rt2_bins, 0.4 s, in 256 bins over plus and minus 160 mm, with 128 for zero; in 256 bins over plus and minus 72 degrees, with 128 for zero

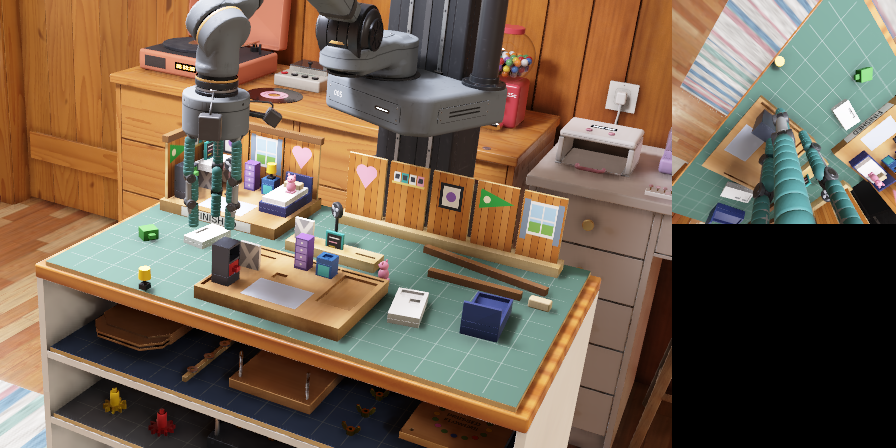R 623 224 127, 0 0 -100, 32 -95 0, 48. Base. Camera 1374 1336 681, -62 -68 -38, -76 65 7

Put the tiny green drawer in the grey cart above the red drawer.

0 128 57 109 128 128 105 159 128 128 128
